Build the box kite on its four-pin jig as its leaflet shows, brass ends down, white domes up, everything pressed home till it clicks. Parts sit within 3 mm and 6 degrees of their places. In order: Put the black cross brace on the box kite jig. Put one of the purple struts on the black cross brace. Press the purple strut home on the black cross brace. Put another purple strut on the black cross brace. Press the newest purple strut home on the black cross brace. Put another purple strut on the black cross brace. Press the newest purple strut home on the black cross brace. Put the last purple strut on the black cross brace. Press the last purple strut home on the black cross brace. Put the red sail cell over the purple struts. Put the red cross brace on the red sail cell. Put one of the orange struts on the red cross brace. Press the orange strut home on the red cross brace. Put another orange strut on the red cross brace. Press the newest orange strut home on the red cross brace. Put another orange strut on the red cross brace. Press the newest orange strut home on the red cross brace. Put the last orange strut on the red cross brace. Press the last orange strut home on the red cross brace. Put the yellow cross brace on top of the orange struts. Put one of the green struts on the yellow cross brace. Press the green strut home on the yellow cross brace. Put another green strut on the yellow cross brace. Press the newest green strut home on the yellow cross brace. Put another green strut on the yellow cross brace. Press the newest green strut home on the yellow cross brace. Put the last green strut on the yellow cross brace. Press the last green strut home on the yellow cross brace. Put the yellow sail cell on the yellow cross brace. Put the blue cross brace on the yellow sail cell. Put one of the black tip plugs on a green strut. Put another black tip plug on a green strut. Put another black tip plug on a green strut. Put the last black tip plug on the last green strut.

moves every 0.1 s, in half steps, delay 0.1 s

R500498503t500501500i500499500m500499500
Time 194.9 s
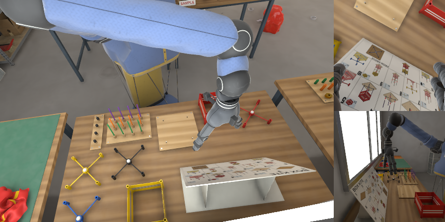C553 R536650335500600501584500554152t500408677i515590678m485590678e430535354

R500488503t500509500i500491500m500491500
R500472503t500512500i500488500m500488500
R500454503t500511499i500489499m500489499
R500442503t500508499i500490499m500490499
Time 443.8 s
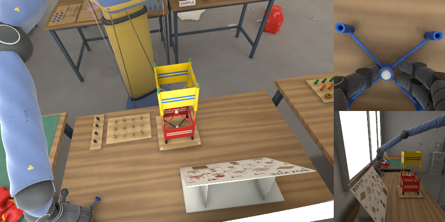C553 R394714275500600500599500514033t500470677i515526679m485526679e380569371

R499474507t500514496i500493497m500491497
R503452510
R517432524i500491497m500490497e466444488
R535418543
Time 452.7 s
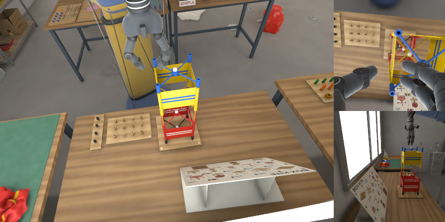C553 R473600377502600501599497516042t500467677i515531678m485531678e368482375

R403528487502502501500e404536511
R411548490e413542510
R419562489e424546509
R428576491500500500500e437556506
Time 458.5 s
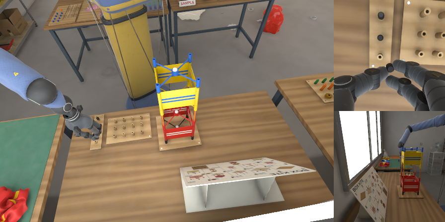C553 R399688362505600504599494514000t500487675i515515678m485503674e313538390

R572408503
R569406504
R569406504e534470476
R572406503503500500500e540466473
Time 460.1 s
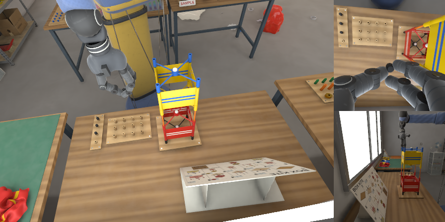C553 R457612363507599507599492513000t500487676i515515678m485503674e347506374

R577424503e575402499
R590444503e588398501
R603466505t500507497i500486494e602434494
R612482504e604472488
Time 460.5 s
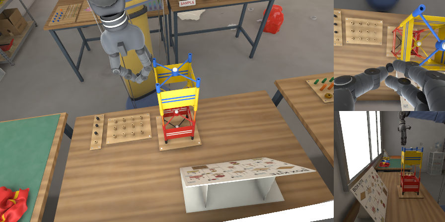C553 R475599363507599508599492513000t500487676i515515678m485503674e367487374

R613492503501500498500e602494487
R611494502e600500490
R612492504500500497500e600502493
R610492506e602504497
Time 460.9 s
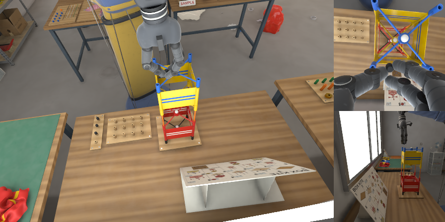C553 R502597363508599509599491513000t500486676i515514678m485503674e390485372

R606494505500500497500e597506500
R580506505
R547518505
R517516504
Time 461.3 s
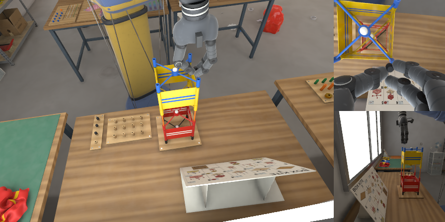C553 R519599364508599510599491513000t500486676i515514678m485503674e407486372

hold
hold
hold
hold
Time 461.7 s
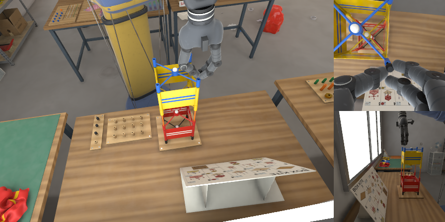C553 R520600364509599510599490513000t500486676i515514678m485503674e407487372

hold
R502500504
hold
hold
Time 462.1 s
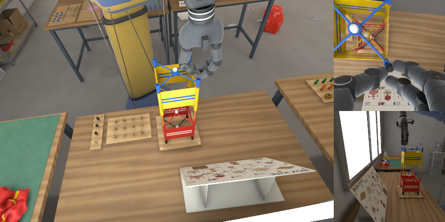C553 R520600364509599509599490513000t500486676i515514678m485503674e407487372

hold
hold
hold
R502498504t500511496i500482493m500496499
R500502503500500503500t500512495i500481492m500496498
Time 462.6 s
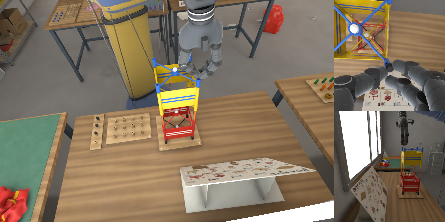C553 R520600364509599509599490513000t500487676i515514678m485503674e407487372

R499506502502500504500t500513495m500496498
R499508502502500504500
R499506502
R500504503
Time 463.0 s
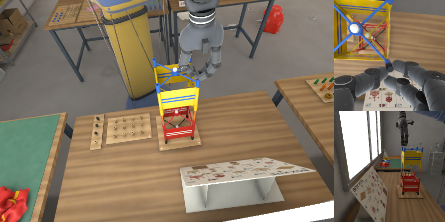C553 R519602364506599511599492513000t500487676i515514678m485501674e409488372

R500504503
R502506504
R502506504
R502504504
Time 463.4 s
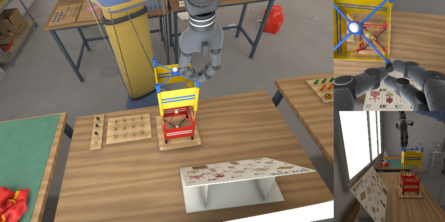C553 R520604364507599511599492513000t500487676i515514678m485501674e409489371

R500504503
hold
hold
hold
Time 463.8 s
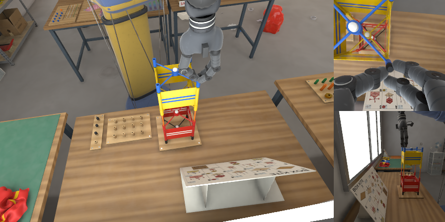C553 R520604363507599511599492513000t500487676i515514678m485501674e409489371

R501502506
R501506506
R501506506499500502500
R501506506
R502506504
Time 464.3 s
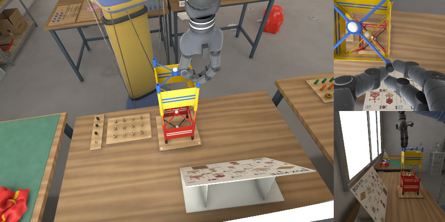C553 R520605364506599510599493513000t500487676i515514678m485501674e410489371

R499508504499500502500
R499508504
hold
R501508506t500512495i500480491
